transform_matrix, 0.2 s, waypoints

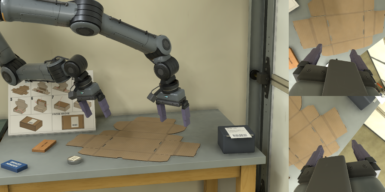R 680 -296 964, 19 11 -97, 49 -87 0, 94. L 446 -96 968, 35 1 -94, 49 -86 17, 94. Base. Camera -1 -1697 1471, 36 90 -26, 92 -38 -3
right matrix: 0.849 0.492 0.194 0.680 0.478 -0.871 0.113 -0.296 0.225 -0.002 -0.974 0.964; gripper: 0.094
left matrix: 0.802 0.486 0.348 0.446 0.515 -0.857 0.010 -0.096 0.303 0.172 -0.938 0.968; gripper: 0.094
base: 0.000 0.000 0.000

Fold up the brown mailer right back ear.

right matrix: 0.849 0.491 0.196 0.680 0.478 -0.871 0.112 -0.296 0.226 -0.002 -0.974 0.964
left matrix: 0.801 0.486 0.348 0.446 0.515 -0.857 0.011 -0.096 0.304 0.171 -0.937 0.969
base: 0.012 -0.040 0.115
